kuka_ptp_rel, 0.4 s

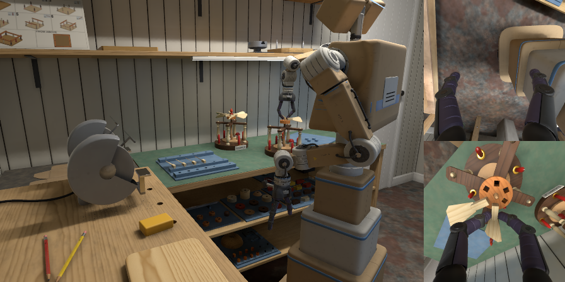R joints 110 31 -120 86 -71 14 113, 459 -306 993, 6 -3 -100, 86 51 4, 10, tips 0 -13 146, 0 14 147. L joints -34 -8 0 115 32 -78 54, 130 290 705, 0 0 -100, 0 -100 0, 126, tips 0 75 146, 0 -74 147. Torso joints 557. Base. Camera -361 1183 1263, 67 -70 -24, -73 -69 -1

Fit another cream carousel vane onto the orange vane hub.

R: GRIP(23.6)
R: SET_thumb({thumb_x 0.0, thumb_y -5.6, thumb_z 0.3})
R: SET_index({index_x 0.0, index_y 4.6, index_z 0.3})
